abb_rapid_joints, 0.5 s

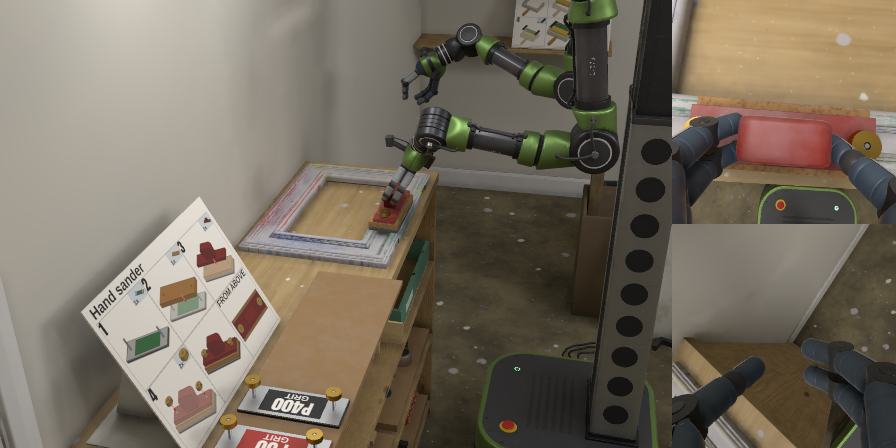R joints 25 -9 118 44 -63 106, 524 -342 1025, 49 -13 -86, -73 -61 -32, 28, tips 0 -24 145, 12 22 146, -12 22 147. L joints 3 -16 115 42 -78 75, 466 164 949, 48 0 -88, -1 -100 -1, 58, tips 0 38 145, 12 -38 146, -12 -36 146. Torso joints 756. Base. Camera 64 1941 1781, 27 -85 -45, -96 -28 -3
T_ROB_R: MoveAbsJ [25.5,-9.4,118.0,44.5,-62.7,105.5], vmax, fine, tool0;
T_ROB_R: g_MoveTo 28.5;
T_ROB_R: Set_thumb [0.0,-23.6,145.2];
T_ROB_R: Set_index [11.5,21.9,146.5];
T_ROB_R: Set_middle [-11.5,22.1,146.6];
T_ROB_L: MoveAbsJ [2.8,-15.6,115.1,42.3,-77.7,74.6], vmax, fine, tool0;
T_ROB_L: g_MoveTo 57.9;
T_ROB_L: Set_thumb [0.0,38.1,144.5];
T_ROB_L: Set_index [11.5,-37.8,146.2];
T_ROB_L: Set_middle [-11.5,-36.1,146.0];
Set_torso [755.7];
Set_base [0.0,0.0,0.0];

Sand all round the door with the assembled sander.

T_ROB_R: MoveAbsJ [25.5,-9.3,118.0,44.6,-62.8,105.5], vmax, fine, tool0;
T_ROB_R: g_MoveTo 28.6;
T_ROB_R: Set_thumb [0.0,-23.6,145.1];
T_ROB_R: Set_index [11.5,22.1,146.6];
T_ROB_R: Set_middle [-11.5,21.4,146.4];
T_ROB_L: MoveAbsJ [-25.5,-11.6,111.6,29.2,-61.5,98.7], vmax, fine, tool0;
T_ROB_L: g_MoveTo 43.2;
T_ROB_L: Set_thumb [0.0,10.3,137.5];
T_ROB_L: Set_index [11.5,-12.5,140.7];
T_ROB_L: Set_middle [-11.5,-12.9,140.5];
Set_base [0.1,0.1,0.0];
